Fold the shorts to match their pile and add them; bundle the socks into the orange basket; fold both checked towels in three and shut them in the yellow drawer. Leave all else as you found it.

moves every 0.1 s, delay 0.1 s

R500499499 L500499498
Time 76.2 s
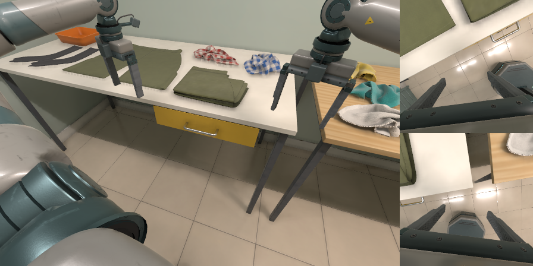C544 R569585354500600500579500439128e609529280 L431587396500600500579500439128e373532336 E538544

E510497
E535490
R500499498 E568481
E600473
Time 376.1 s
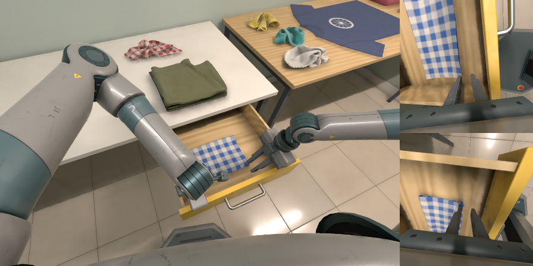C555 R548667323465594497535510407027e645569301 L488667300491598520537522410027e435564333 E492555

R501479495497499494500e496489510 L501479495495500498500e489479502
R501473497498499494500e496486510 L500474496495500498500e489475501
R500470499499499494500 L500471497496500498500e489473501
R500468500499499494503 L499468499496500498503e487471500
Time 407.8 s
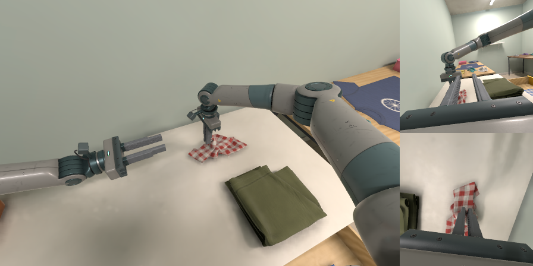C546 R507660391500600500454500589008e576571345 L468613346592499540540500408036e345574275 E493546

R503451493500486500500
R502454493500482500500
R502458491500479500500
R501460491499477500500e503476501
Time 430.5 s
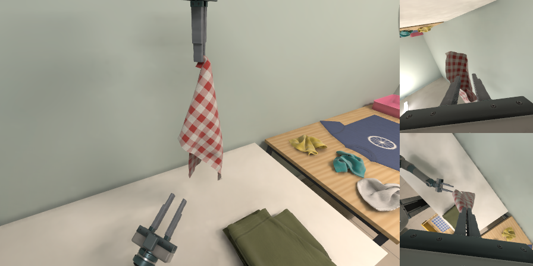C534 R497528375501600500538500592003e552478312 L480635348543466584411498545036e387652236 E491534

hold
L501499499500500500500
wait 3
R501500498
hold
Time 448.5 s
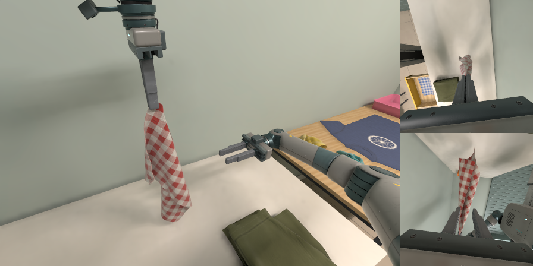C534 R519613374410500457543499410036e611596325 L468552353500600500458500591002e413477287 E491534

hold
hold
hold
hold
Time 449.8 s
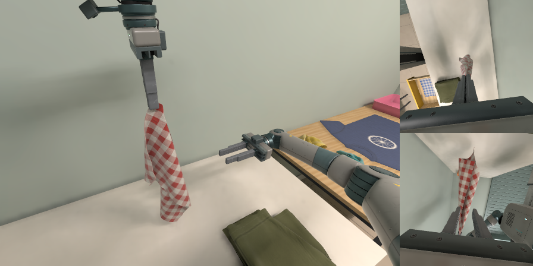C534 R519613374410500457543499410036e611596325 L468552353500600500463500593002e413477287 E491534

L499499498500519500500
L499499498500522500500
R498499498501501500500 L498499498500523500500e495508508
R498499498501501500497 L499499498500524499500
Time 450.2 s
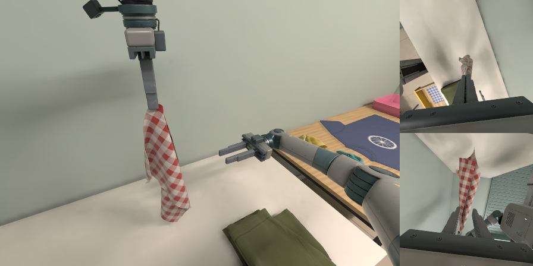C534 R519613374410500457543499410036e611596325 L468552353500600500485500599002e411479289 E491534

L499499498500524499500
R498498498 L499500498500524500500
R498498498 L499500498500523500500
L499499499500523500500e498508508
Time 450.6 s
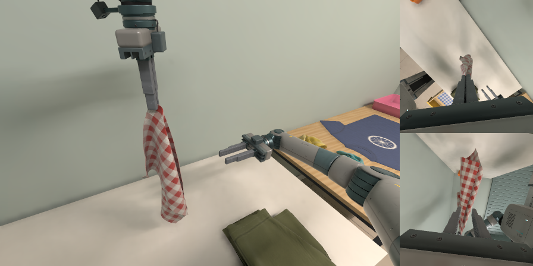C534 R518613374409501458542500409033e611596324 L468552353500600500517500599002e408483292 E491534

R498499497 L499499498500524500500
L499499498500524500500
R497499497 L499499498500524500500
R497498497500501500500 L499499498500523500500
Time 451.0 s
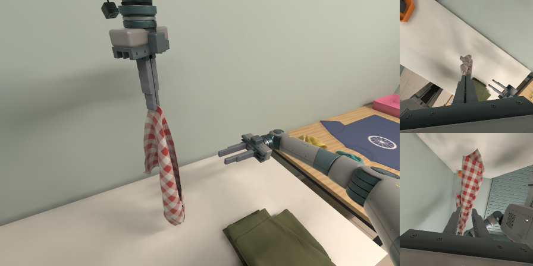C534 R518613373409500458542500409033e611596324 L468552353500600500544500590002e406485294 E491534

L498499498500523500500
R498498497 L499499498500524500500
R498498498 L499499498500524500500e499508507
R497498497 L499499498500524500500
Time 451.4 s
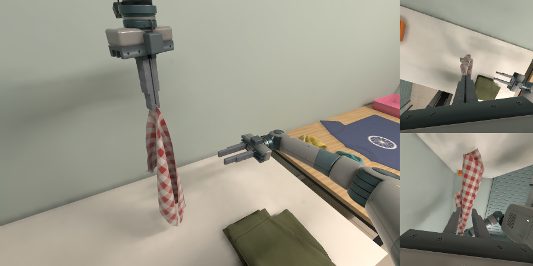C534 R517613373409500459541500409033e612596324 L468552353500600500568500573002e405488296 E491534

L499499498500523500500
R497499497 L499499498500524500500
R496499497500501501500 L499499499500524500500
R496498497 L499500499500524500500
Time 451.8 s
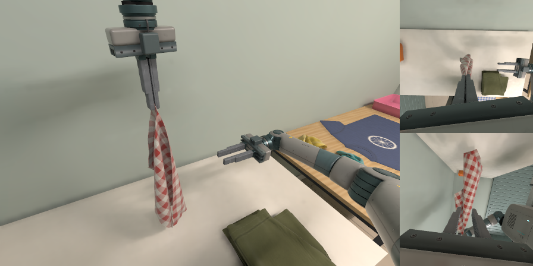C534 R516613373409500459541500409033e612596323 L468552353500600500586501551002e404491297 E491534

R496498496 L499499499500523500500e499508506
R496498496 L499499498500523500500
R495499496 L499499498500524500500
R494498496500501499500 L499500498500524500500
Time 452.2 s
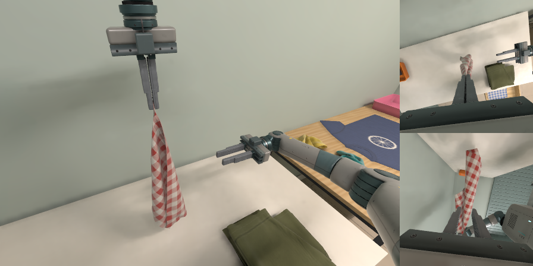C534 R515613372408499460540500408033e613597323 L468552353499600500597501525002e403493299 E491534

R493498496 L498499498500524500500
R493498495 L498499498500523500500
R494499495 L499499498500524500500e499507505
R494499495 L499500498500524500500
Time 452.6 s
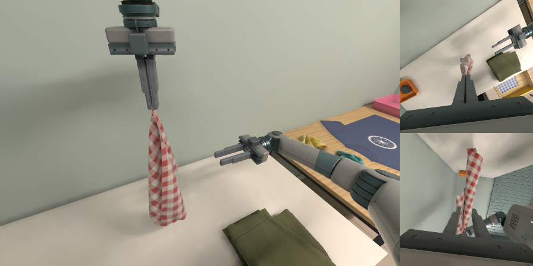C534 R513612371408500461539500408033e614597322 L468552353499600500600501497002e402496301 E491534

R494499496501501500500 L499499499500524500500
R493498496 L499499498500523500500
R493498496500501500500 L499499499500523500500
R493498495 L499499498500524500500
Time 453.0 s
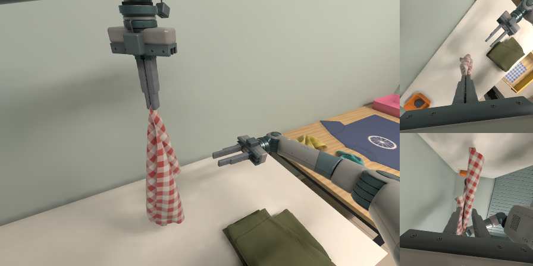C534 R511612370408500461539501408033e614597322 L468552353499600500595501469002e401498302 E491534

R493498495500501500500 L499499498500524500500
R493498495 L499499498500524499500e499507504
R494498495 L499499498500523500500
R494499496 L499499498500524500500
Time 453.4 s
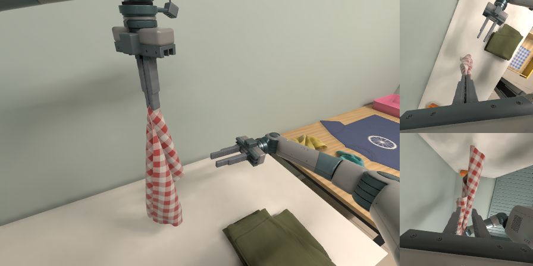C534 R509612368407500462538500407033e614598321 L468552353500600500582500443002e400500303 E491534

R494499496500501500500 L499499499500524500500
R493499496 L499499499500524500500
R493498495 L499499499500523500500
R493498495 L499499498500523500500
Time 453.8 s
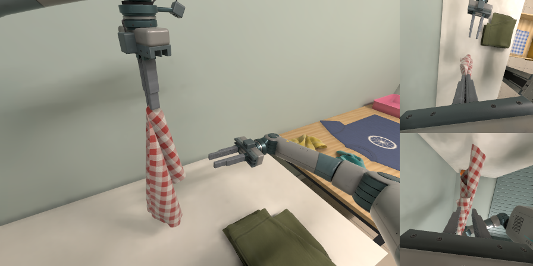C534 R507612368407500463537500407033e615598321 L468552353499600500563500422002e400503305 E491534

R493498495500501500500 L499500498501524500500
R493499495 L499499498501524499500e499507504
R493498495 L499499498500524500500
R493499495e498498502 L499499498500523500500
